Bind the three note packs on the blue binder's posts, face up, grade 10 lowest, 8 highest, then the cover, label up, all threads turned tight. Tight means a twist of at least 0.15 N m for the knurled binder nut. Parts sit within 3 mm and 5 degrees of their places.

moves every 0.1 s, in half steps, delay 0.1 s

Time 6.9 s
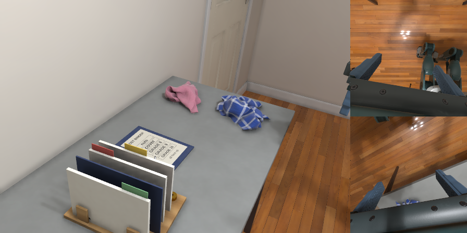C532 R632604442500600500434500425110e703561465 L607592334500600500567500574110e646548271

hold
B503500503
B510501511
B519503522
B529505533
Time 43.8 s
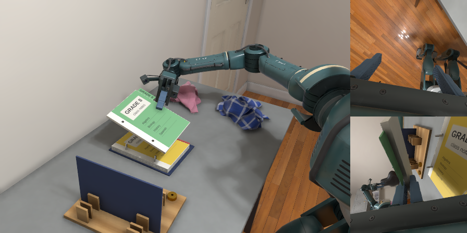C532 R496633464485521403495597522008e576600508 L564592279500600500493500600110e636548263

R505552510487500480500
R501528503495500492500
R501512498499500497500
hold
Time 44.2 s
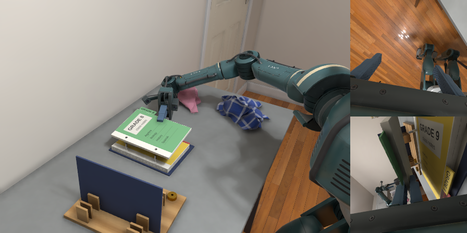C532 R497643466486515402509599514008e572603506 L564592279500600500493500600110e636548263

hold
R500502500499500502500
R500506500498500503500
R500512500496500502500
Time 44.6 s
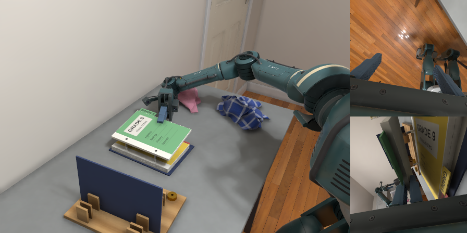C532 R497644466486515402508599514008e572603506 L564592279500600500493500600110e636548263

R501514498496500502500
R501514498
R500512500
R500512500
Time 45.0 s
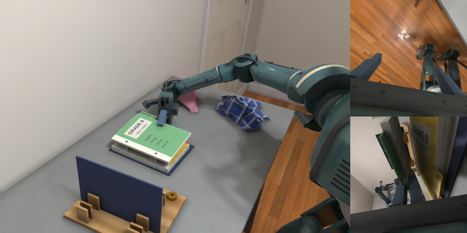C532 R497647465486513402507599512008e571605505 L564592279500600500493500600110e636548263

R500514500
R500512500
R500510500
R500508500500502500500
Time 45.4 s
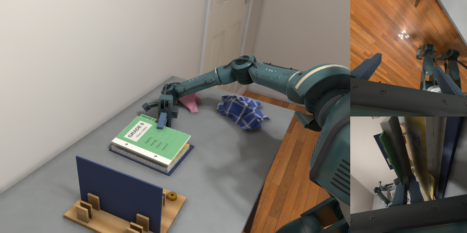C532 R498650466486513402507599512008e570606504 L564592279500600500493500600110e636548263

R500506500
hold
R500502500
hold
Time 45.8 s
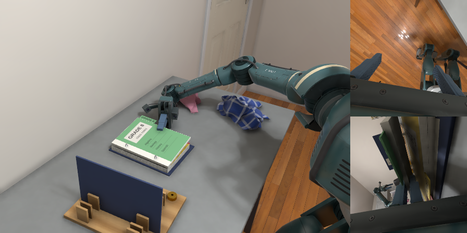C532 R498651466485513402507599512008e570607504 L564592279500600500493500600110e636548263

hold
R500500500502500501514
hold
hold
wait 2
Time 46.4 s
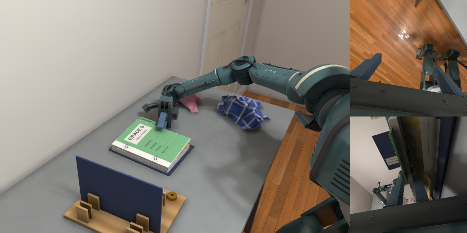C532 R498651466485514402507599513022e570606504 L564592279500600500493500600110e636548263

hold
R502500504503500499500
R502500508504500500500
R503500518511500502500
R505502526515498502500
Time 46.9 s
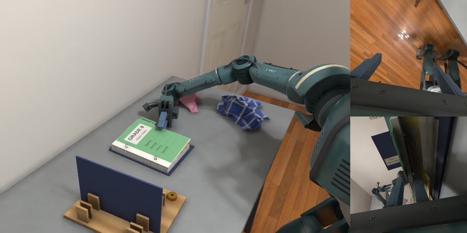C532 R498651467485518403507598517022e570605505 L564592279500600500493500600110e636548263

R505494534518498504500
R504484535523498509506
R501460524527494524500
R497436508532490539500
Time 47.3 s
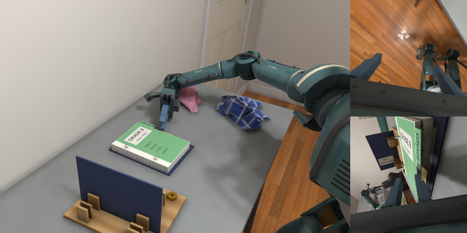C532 R499647474485533407497594533028e574601508 L564592279500600500493500600110e636548263

R493420481540484553500
R487414457544478562500
R483416436545472563500
R481424425548470563500
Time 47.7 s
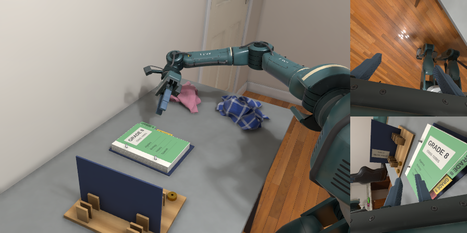C532 R496629466480553418453569556028e582594511 L564592279500600500493500600110e636548263

R482432416547466560500
R480436410550462557500
R479444405550458552500e446466476
R478448402550454548500
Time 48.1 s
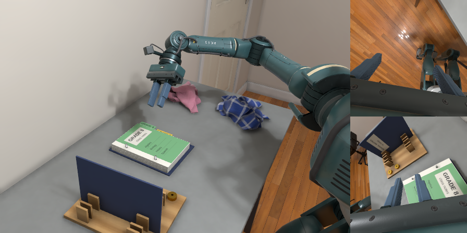C532 R492615447474571435417519553028e576588508 L564592279500600500493500600110e636548263

R478454399553452544500
R479458397553450540500
R479462397553448535500
R479468397554446534500e419438414
